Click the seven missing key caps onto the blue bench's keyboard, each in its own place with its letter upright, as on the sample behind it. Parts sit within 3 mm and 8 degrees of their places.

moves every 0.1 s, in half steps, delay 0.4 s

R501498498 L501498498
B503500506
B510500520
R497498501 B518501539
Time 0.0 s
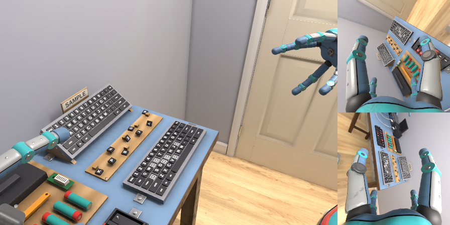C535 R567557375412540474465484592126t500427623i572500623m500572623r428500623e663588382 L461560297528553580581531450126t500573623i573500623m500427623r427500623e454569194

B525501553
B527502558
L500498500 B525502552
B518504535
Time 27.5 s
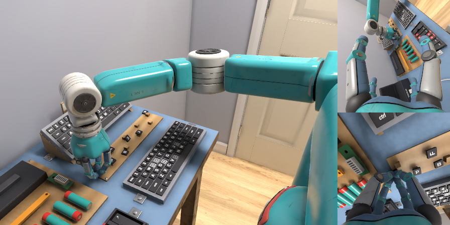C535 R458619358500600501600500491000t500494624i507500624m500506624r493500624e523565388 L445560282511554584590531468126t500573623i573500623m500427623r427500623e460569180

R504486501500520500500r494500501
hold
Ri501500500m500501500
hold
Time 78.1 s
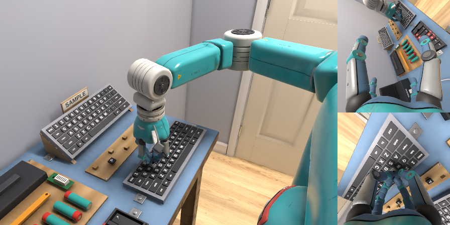C535 R491614366500600500412500547004t500491621i509500622m500509621r490500622e547562412 L445560282511553584590531468126t500573623i573500623m500427623r427500623e460569180

hold
R502504501
R502510501
R500512500
R500510500
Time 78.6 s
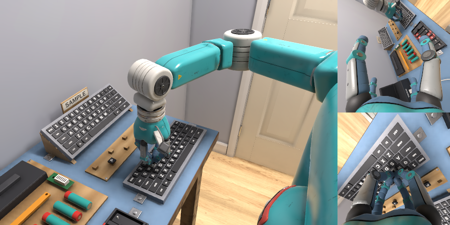C535 R491614366500600500410500544004t500491621i509500622m500509621r490500622e547562412 L445560282511554584590531468126t500573623i573500623m500427623r427500623e460569180

R502510501
R502508501
R503504499
hold
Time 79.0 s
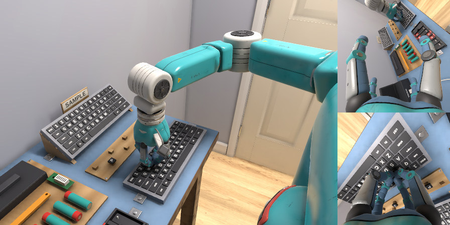C535 R491617366500600500410500544004t500491621i509500622m500509621r490500622e547563412 L445560282511554584590531468126t500573623i573500623m500427623r427500623e460569180

hold
R503500499t500502499i493500496m500494497r507500496
R502494501t500498500i498500498m500499499r502500498
R501480503t500494502i504500501m500505502r496500501
R501464509501504503500t500492502i507500501m500508502r493500501
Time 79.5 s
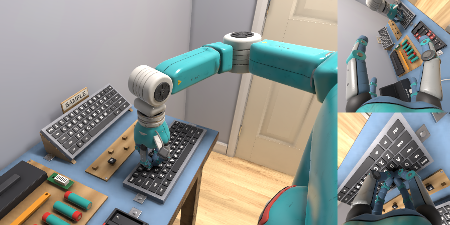C535 R491618366500600500410500544004t500491621i509500622m500509621r490500622e547563412 L446560282511553584590531468126t500573623i573500623m500427623r427500623e460569180

R503450524503512509500t500492502i509500502m500509502r491500502
R504442546505520516500r494500501
R505436573508530526500t500494500i507500500m500506500r493500500
R507434595510540533500t500497500i504500500r496500500
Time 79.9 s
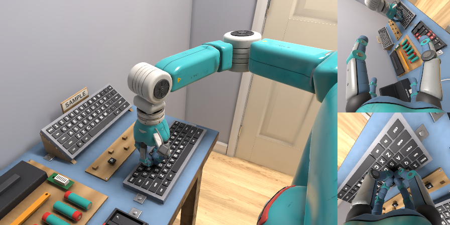C535 R491614367500600501411499545013t500486622i512500622m500512622r488500622e548561412 L445560282511553584590531468126t500573623i573500623m500427623r427500623e460569180

R514436610509550543500t500494500i506500500m500506500r494500500
R521440614506554551500t500496500
R529446611501556555500t500494500i506500500m500507500r494500500
R534452602495554559500t500497500m500504500
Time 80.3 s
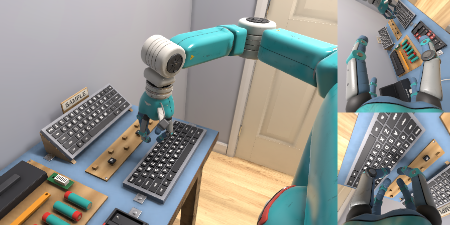C535 R491601382482598508425481563027t500479623i520500623m500520623r480500623e560554419 L445560282511553584590531468126t500573623i573500623m500427623r427500623e460569180

R539458587493550561500t500494500i506500500m500506500r494500500
R542466571489546558500t500496500
R540474551487536551500t500494500i507500500m500507500r494500500
R534480537488526542500t500497500i504500500m500504500
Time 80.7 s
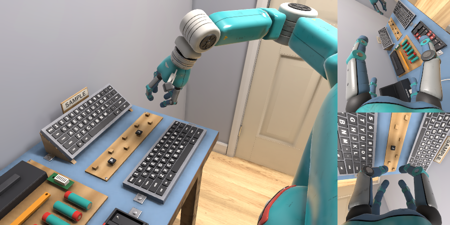C535 R495591404455587521463460584038t500474623i525500623m500525623r475500623e581548423 L446560282511553584590531468126t500573623i573500623m500427623r427500623e460569180

R525486521492518531500t500494500i506500500m500506500r493500500
R517492512494512519500r495500500
R509496505497506509500
R502498501499502504500i502500500
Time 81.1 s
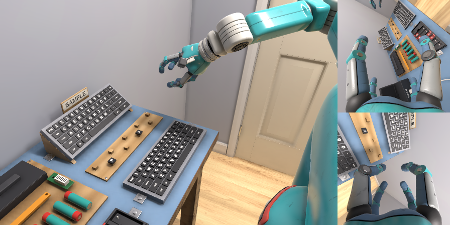C535 R504583419430563533510462592051t500468623i532500623m500532623r468500623e610537419 L446560282511553584590531468126t500573623i573500623m500427623r427500623e460569180

Rm500501500
hold
hold
hold
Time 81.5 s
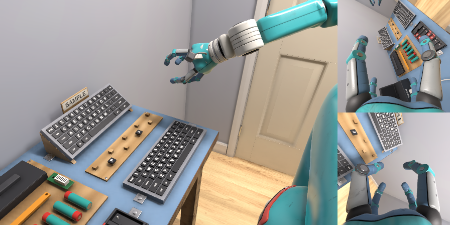C535 R506582421426557535518466592060t500463623i536500623m500536623r463500623e614534417 L446560282511553584590531468126t500573623i573500623m500427623r427500623e460569180

hold
hold
hold
hold
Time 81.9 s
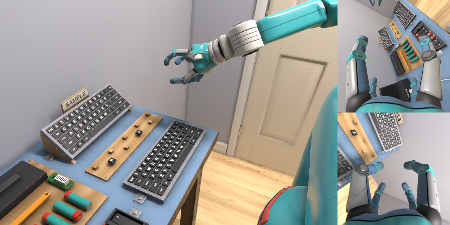C535 R506582420426557535518466592060t500463623i537500623m500537623r463500623e614534417 L446560282511554584590531468126t500573623i573500623m500427623r427500623e460569180

hold
hold
hold
hold
